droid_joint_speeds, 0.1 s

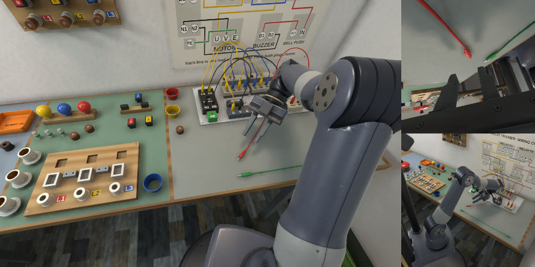R joints -10 41 73 24 109 30, 410 146 68, -70 27 -66, -36 -93 0, 34. Torso joints 327. Base. Head 20 52. Camera 12 179 545, 58 21 -79, 34 -94 0

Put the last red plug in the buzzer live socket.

[0.00, 0.03, 0.01, 0.04, 0.01, 0.02, 0.69, 0.000, 0.000, 0.000, 0.00, 0.00, 0.00]
